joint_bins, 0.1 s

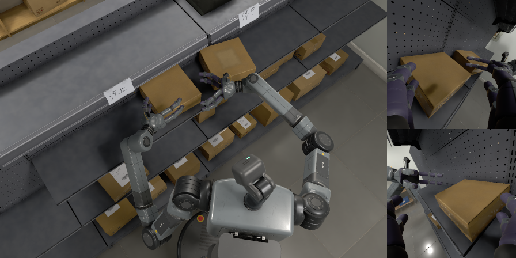R joints 69 17 -70 74 139 -52 31, 647 259 484, -20 97 -17, 95 15 -26, 151, tips 22 -109 162, 22 109 162, -22 109 162, -22 -108 163. L joints -26 17 49 132 -102 57 -106, 531 422 522, 94 -20 -27, -10 -93 34, 151, tips 22 88 175, 22 -88 176, -22 -88 176, -22 89 176. Torso joints 722. Camera -255 185 1919, 43 5 -90, 14 -99 1

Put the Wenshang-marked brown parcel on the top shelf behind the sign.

125 125 130 123 129 124 124 255 128 128 128 128 128 128 128 128 128 128 128 128 125 123 125 127 129 124 119 255 128 128 128 128 128 128 128 128 128 128 128 128 128
